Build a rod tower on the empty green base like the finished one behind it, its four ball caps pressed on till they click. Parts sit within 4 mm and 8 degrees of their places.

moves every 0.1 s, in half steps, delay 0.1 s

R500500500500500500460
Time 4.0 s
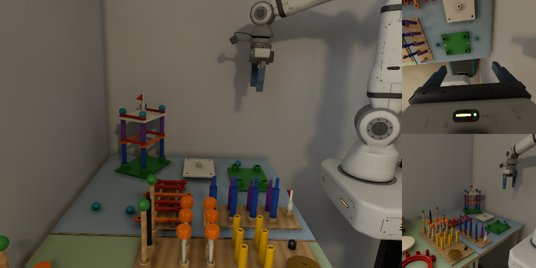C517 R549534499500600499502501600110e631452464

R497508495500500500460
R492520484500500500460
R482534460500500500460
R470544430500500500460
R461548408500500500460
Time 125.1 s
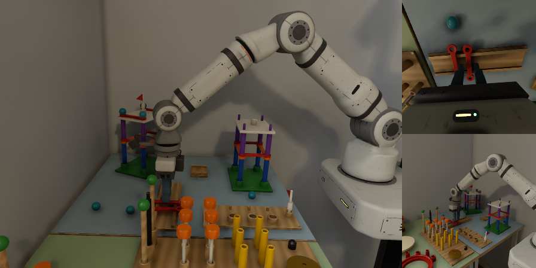C517 R481602431500600499500501600023e556491447

R500516500
hold
hold
R500498500500500500477
hold
hold
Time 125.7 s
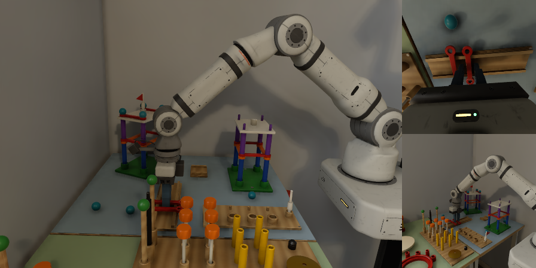C517 R481605431500600499500501600023e555493446

hold
hold
hold
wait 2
R500486500
R503468501
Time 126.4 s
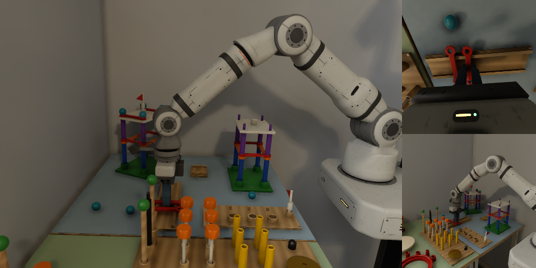C517 R481605431500600499500501600011e555493446

R509436509
R521418521
R538408539
R555402555
R567406567
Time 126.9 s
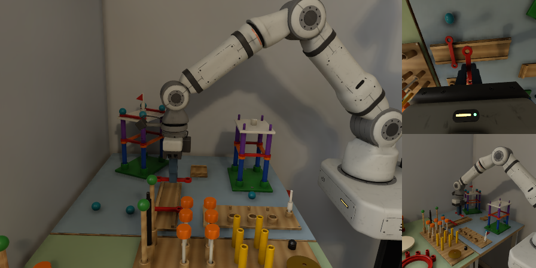C517 R487587437500600499500501600011e563483449

R572412571
R575420574
R580424579
R581430580
R581434582
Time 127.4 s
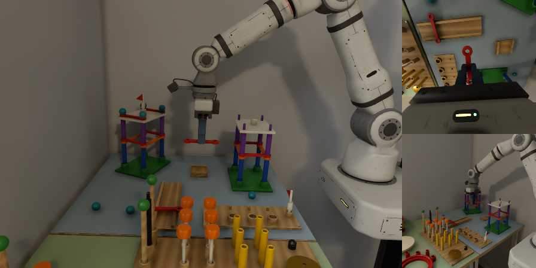C517 R506566455499600499500501600011e585464459

R585440585
R586444587
R587450588
R588456590502500499500
R590468589
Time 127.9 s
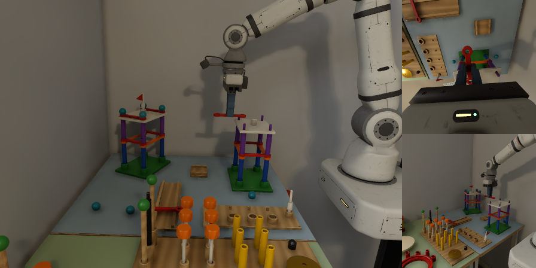C517 R528551477499600499500501600011e609455466

R586482587
R569504571
R547522550
R525528528
R510522511
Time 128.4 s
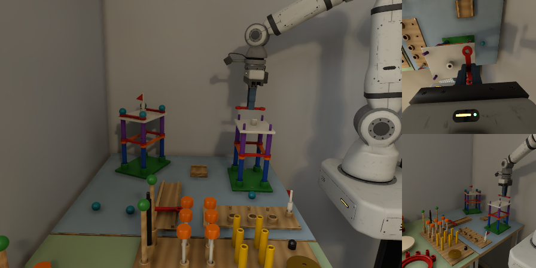C517 R545551494499600499500501600011e624452466

R502512504
hold
hold
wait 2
R500502500
R502506499
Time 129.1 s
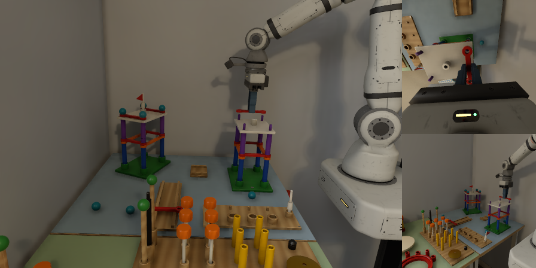C517 R546553495500600500500500600011e623452467

R502510499
R500510500
R500510500
R500510500
R502510499
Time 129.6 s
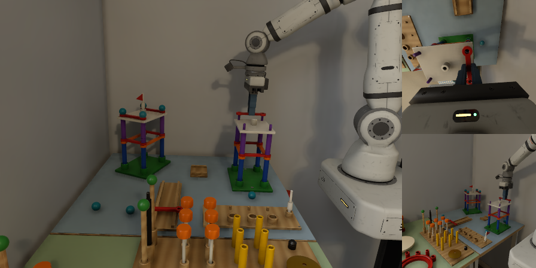C517 R546556495500600500500500600011e622452467

R500510500
R500510500
R500510500
R500510500
R500508500
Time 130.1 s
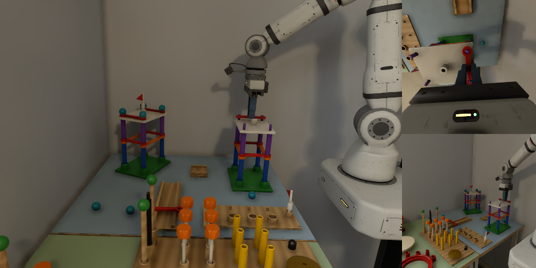C517 R546558495500600500500500600011e621452468

R500508500
hold
R500502500
hold
hold
R500500500500500500512
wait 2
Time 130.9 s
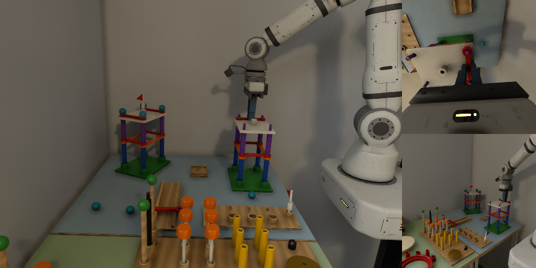C517 R546560495500600500500500600011e620453468

hold
hold
hold
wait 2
R500482500
R496466496
